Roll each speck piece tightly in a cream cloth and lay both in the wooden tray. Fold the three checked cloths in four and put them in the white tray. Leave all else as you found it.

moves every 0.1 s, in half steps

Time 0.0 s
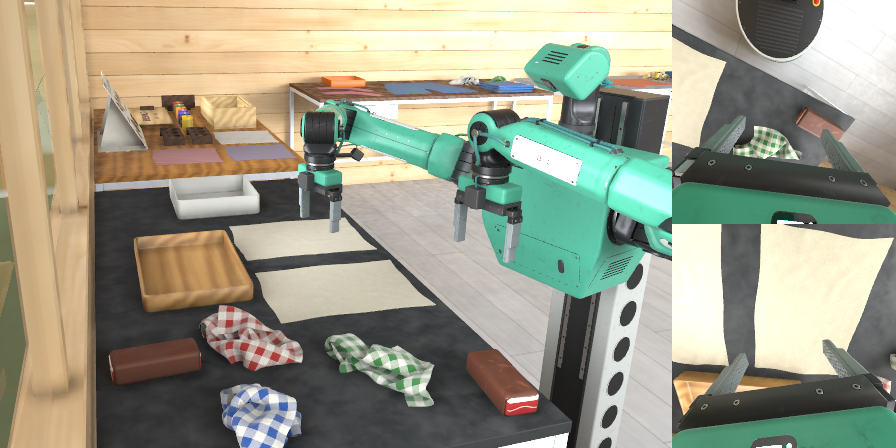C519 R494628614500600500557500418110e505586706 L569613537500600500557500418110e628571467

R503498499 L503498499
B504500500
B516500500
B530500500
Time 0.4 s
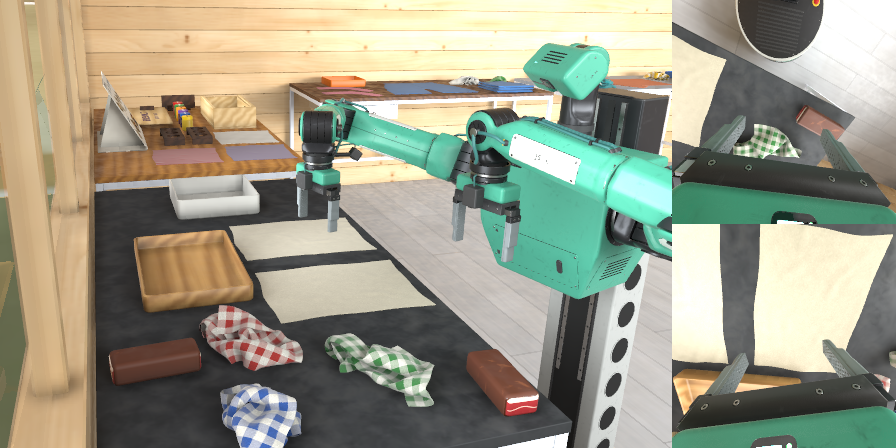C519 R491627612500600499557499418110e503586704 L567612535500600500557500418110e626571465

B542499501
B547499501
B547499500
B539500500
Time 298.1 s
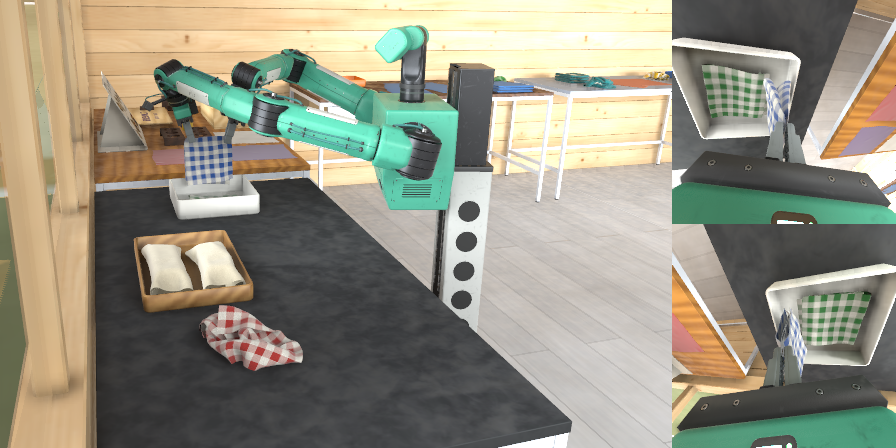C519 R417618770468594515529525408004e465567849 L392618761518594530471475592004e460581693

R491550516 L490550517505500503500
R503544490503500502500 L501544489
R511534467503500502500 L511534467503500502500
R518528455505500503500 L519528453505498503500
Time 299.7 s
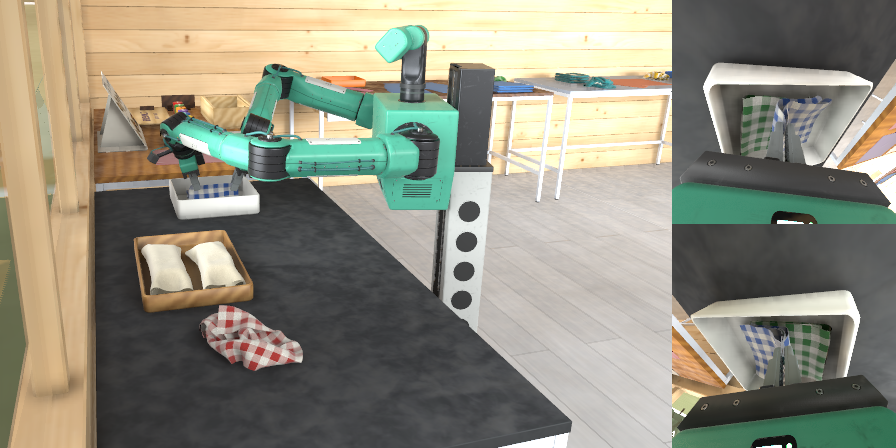C519 R425648744464590525528536411003e454577822 L400648736513590541472464589004e463600653

R511532472 L511532472
R511524472498498499500 L510524474497500498500
R512514475494498499500 L512516475495500497500
R510508483492500498500 L510508483492500498500
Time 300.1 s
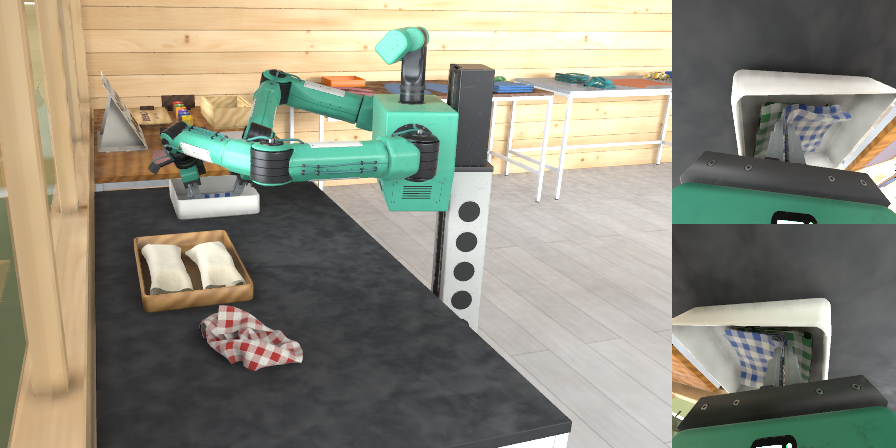C519 R427653739465591522529533410003e453581817 L402653730515591539472466590004e465602649

R506504490495500497500 L506504490494500499500
R503502495497500498500
R503500499 L503500499498500499500
L503498499
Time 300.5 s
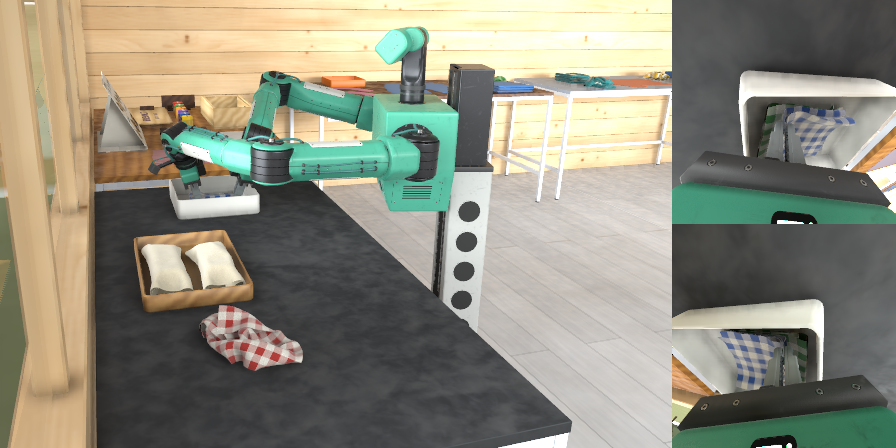C519 R428653738466592521529531409003e452582817 L403653729515592536471469591004e465601649

hold
hold
hold
R502498501500500500510 L502498501500500500503
R502498501500500500504
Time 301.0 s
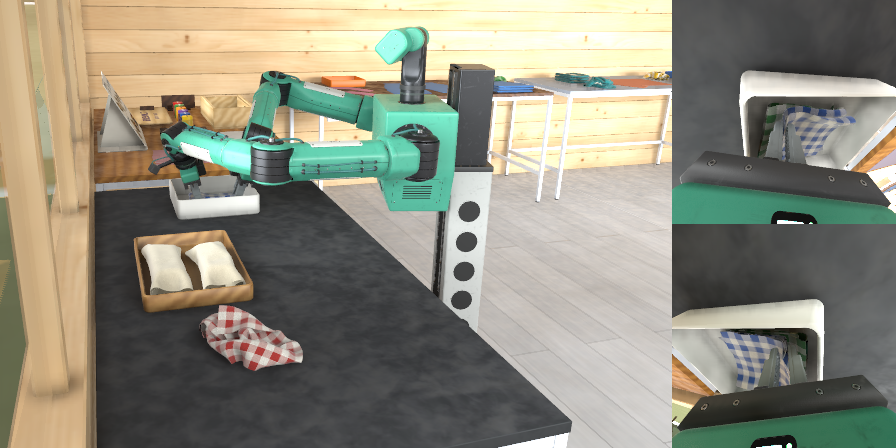C519 R428653738466592521529531409013e453582817 L403653729515592536471469591005e465601649

R501498503 L503496504500500500510
R500498504498500499510 L502496505
R502498505498500499519 L500496504497500501509
R503496504496500500500 L500496504496500500500
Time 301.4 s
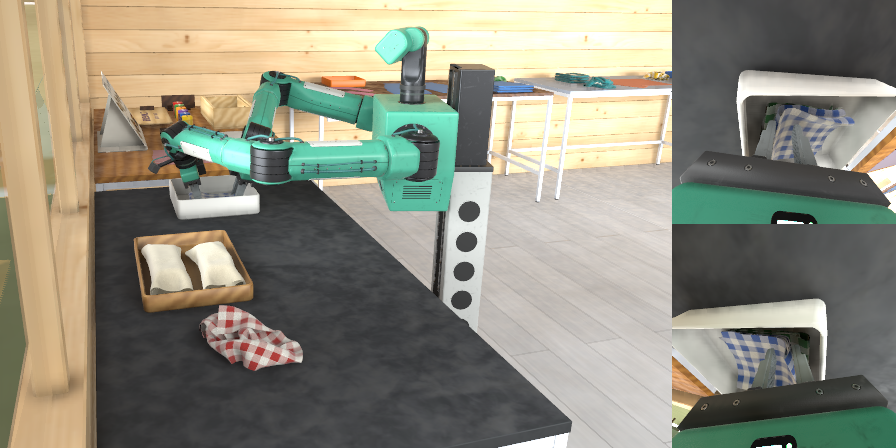C519 R427653738466592520529530409024e453582818 L402653730515592535471470591024e465601649

R502490501494500499504 L503492504494500499503
R502482501492500498500 L504484500490500497500
R503466499489500496500 L504466497489500496500
R504446497484500496500 L504444497485500494500
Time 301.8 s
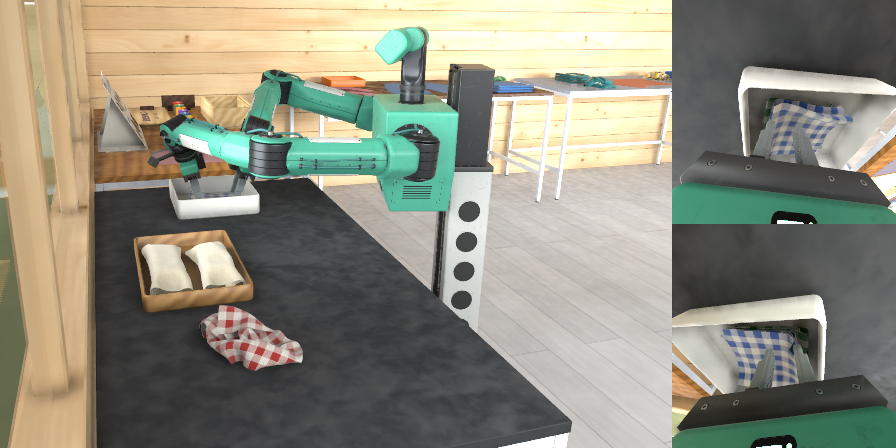C519 R427648738468594513530523407028e453581821 L402648729518594529471477593027e464598652

R504428497482500495504 L504428497482500495505e490452538
R505420498485500494500 L506420497484500496500e495442534
R506416497487500495500 L509416496486500497500
R508418493489500496500 L510418494489500496500
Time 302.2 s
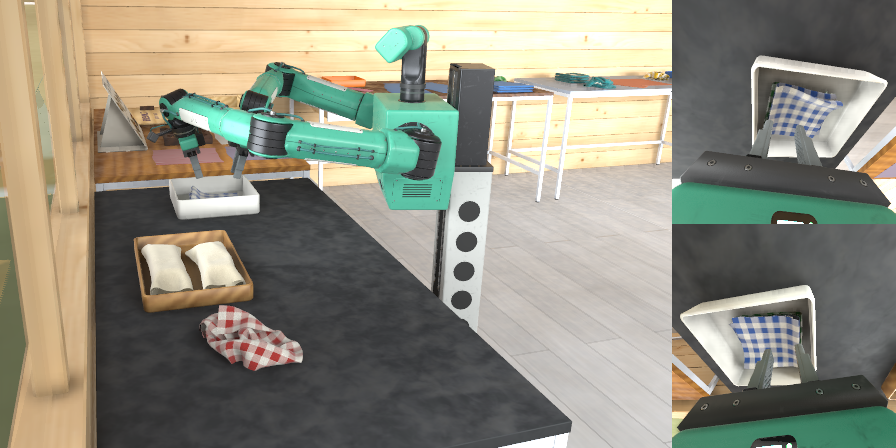C519 R429632737472596503530512405032e455576827 L403632729521596519470488595032e463587658

R507428495490500497503 L509426496490500497503
R506446497494500499500 L508446498492500498500
R504470500497500498500 L505470498
R503486499 L503488499
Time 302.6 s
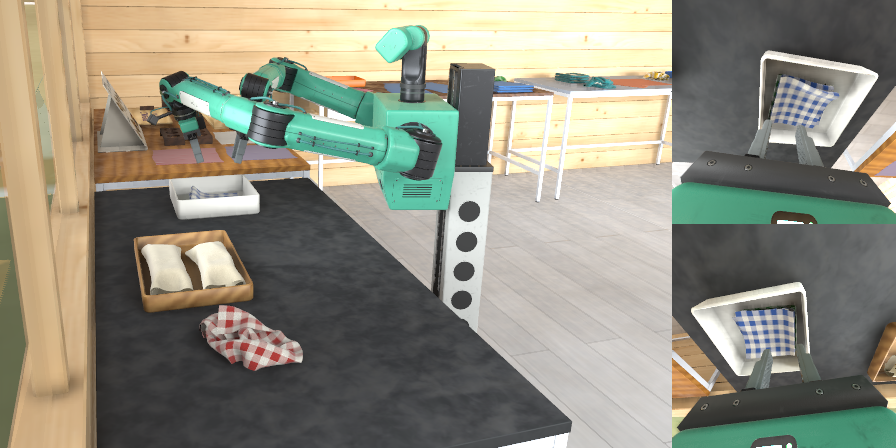C519 R429622737473596499531507405035e457572829 L404623728522596514470493595035e464581661

hold
hold
hold
L501506510498502499500
L500516521498504499497
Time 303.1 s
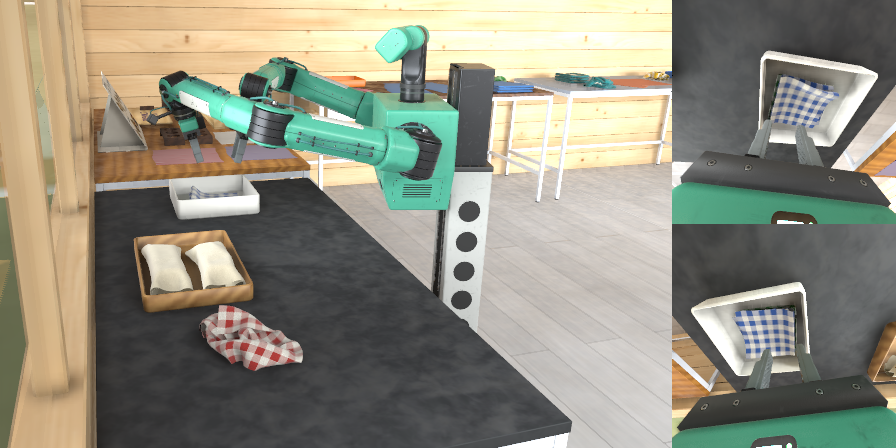C519 R429622737473596499531507405035e457572829 L404623729522596514470493595035e463581662

L495532541497506498500
L493546553496508500500e482520561
L491554561496510500500e483522571
L492554560496508500500e486526570
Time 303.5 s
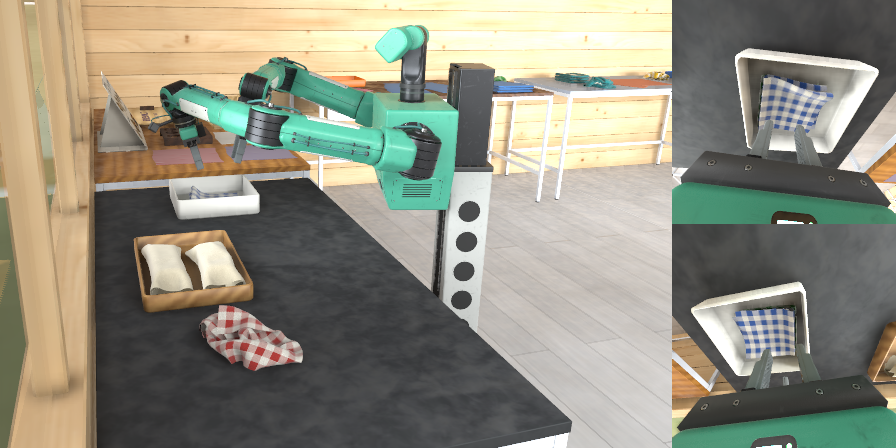C519 R429622737473596499531507405035e457572829 L402632739524597510476496597032e460585673

L492556555e488530567
L493554549499502502497e489534556
L495552541499500502497e493538546
L497550535e495534543
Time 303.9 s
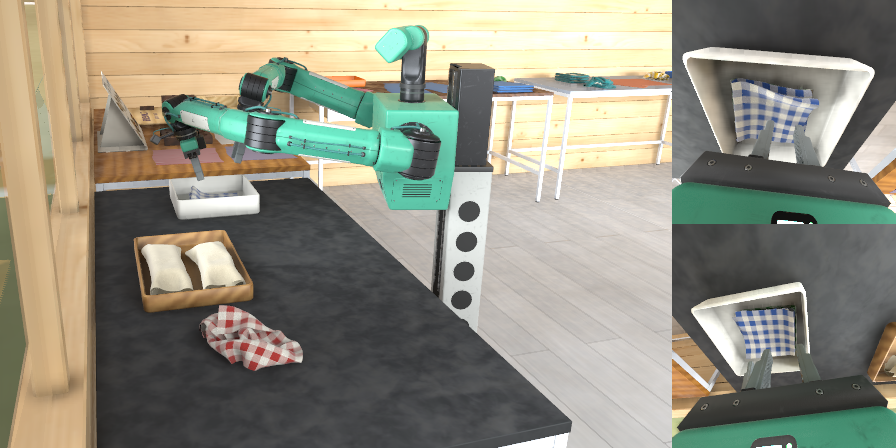C519 R429622737473596499531507405035e457572829 L401643749525597508478498597029e458591684

L495544525e497530535
L497538514502500501500e496526523
L496530507e500518516
L493526501
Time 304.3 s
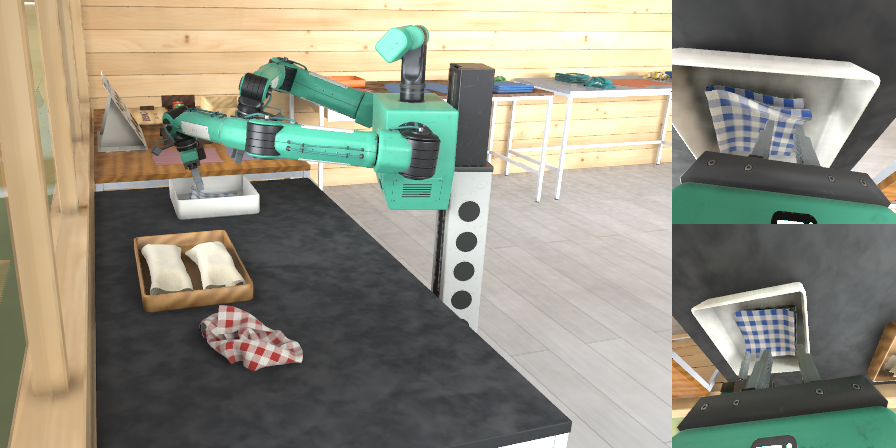C519 R429622737473596499531507405035e457572829 L399652753525597508478497597029e458595688

L491518500
L490514497
L490510497
L490508494
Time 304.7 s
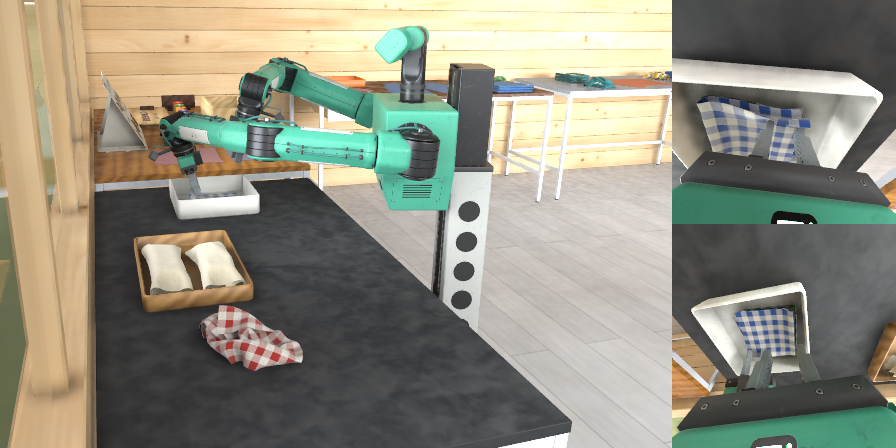C519 R429622737473596499531507405035e457572829 L397656753524597508478497597029e458598691

L490506494
L490504497
L494502499
hold
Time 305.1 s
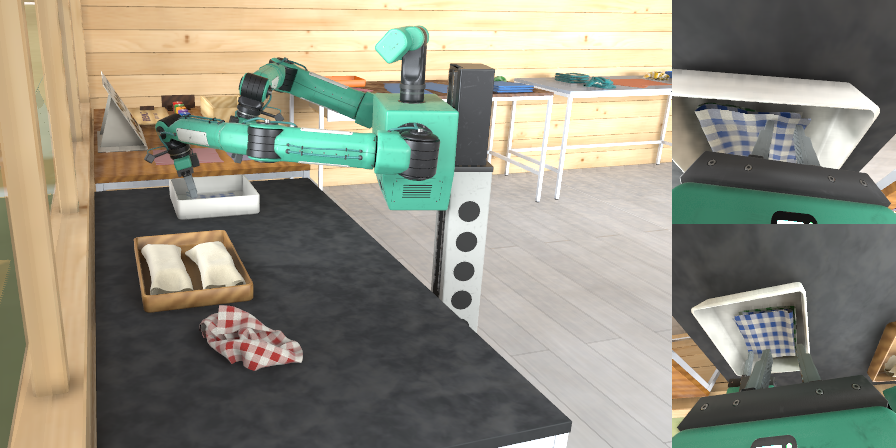C519 R429622737473596499531507405035e457572829 L394657752525597508478497597029e458599694

L501498498
hold
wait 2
L501494498
L501490498
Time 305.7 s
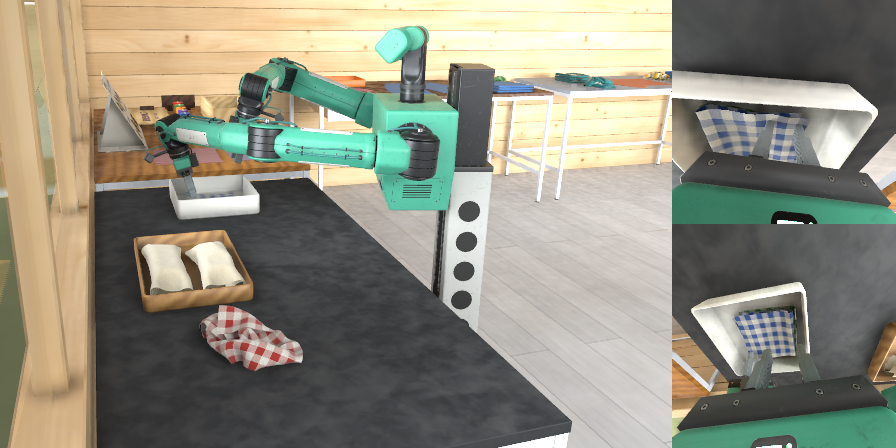C519 R429622737473596499531507405035e457572829 L394657752524597508478497597029e458599694

L501480498
L502470497
L503460495
L506452494
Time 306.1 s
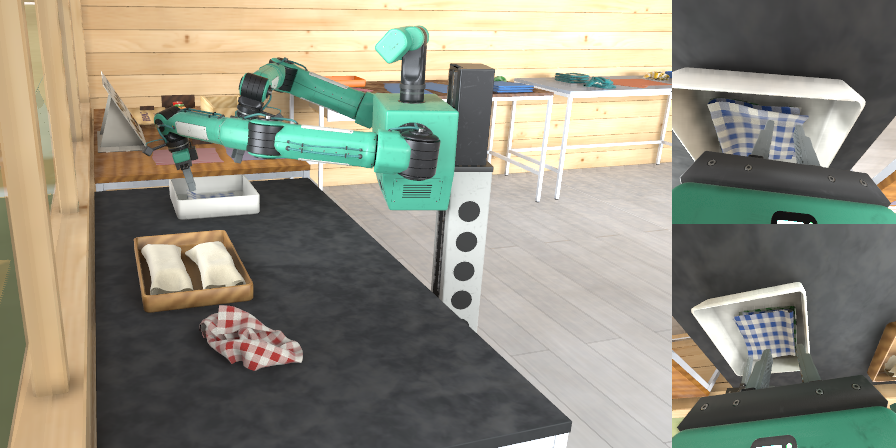C519 R429622737473596499531507405035e457572829 L394650751524597508478497597029e458597694

L508442490
L510436483
L516428472498496499500e505460475
L519422465e508454465
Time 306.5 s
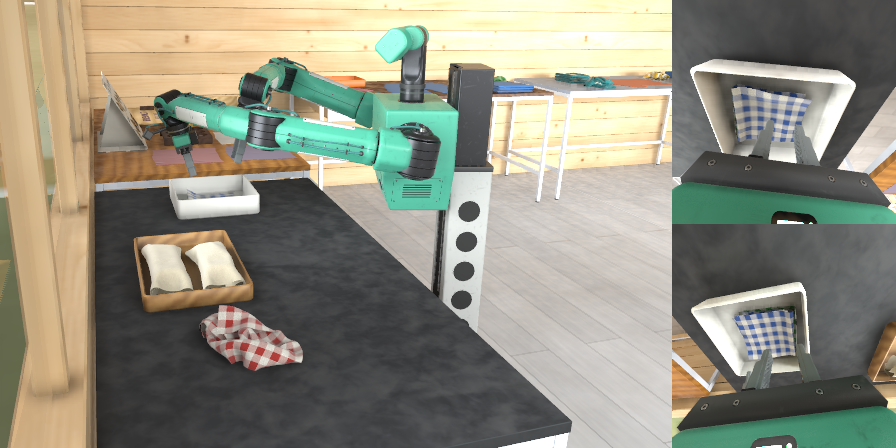C519 R429622737474596499531507405035e457572829 L395637747524597508476498597029e458590690

L522422460498494499500
L522432464
L517448473500496500500
L511468483
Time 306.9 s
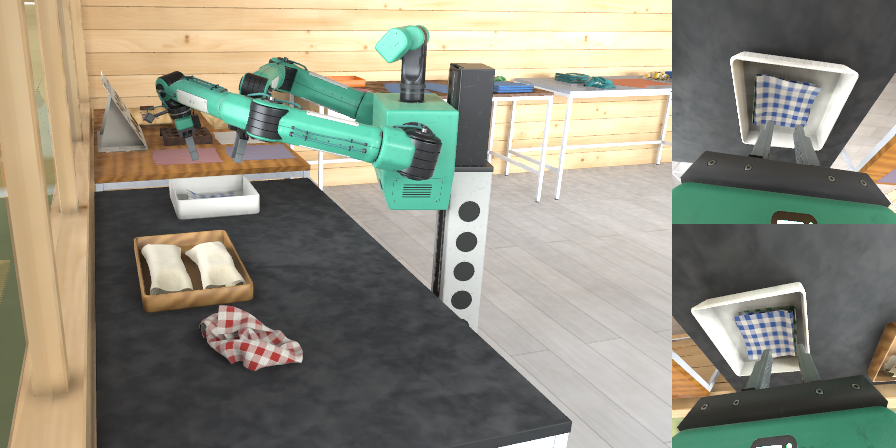C519 R429622737473596499531507405035e457572829 L399624741524597509473498596029e460582681

L508484490
hold
hold
hold
B500501500
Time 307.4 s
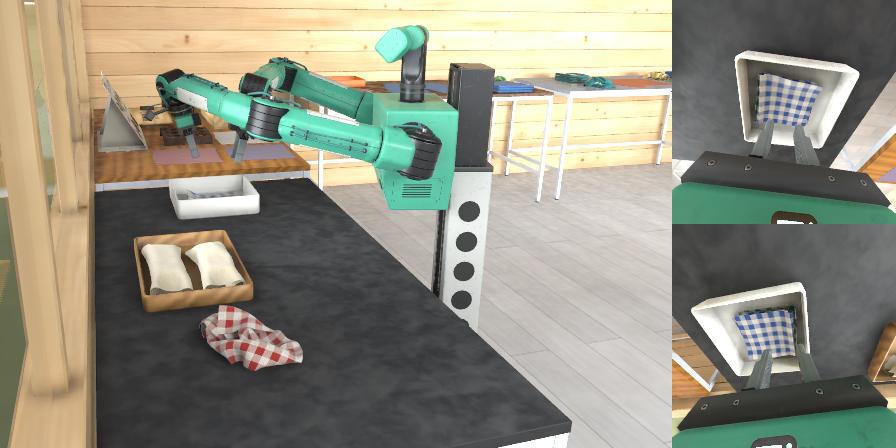C519 R429622737473596499531507405035e457572829 L399623740524597508473498596029e460581680

B499506501
B498513503
L503498495500500500500 B497520505
L504498493 B497527507
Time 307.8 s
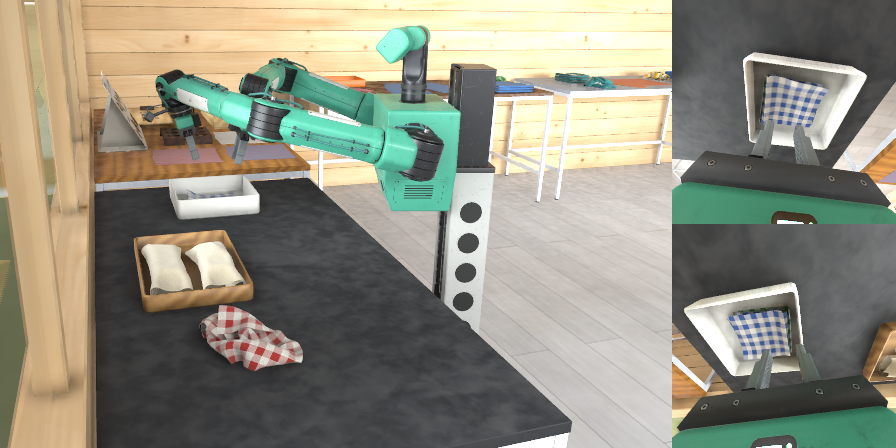C519 R430622731474596498531507405035e457572824 L400623735524597508472499596029e462581674

B496534508
B495540509
B494546511
B493551513
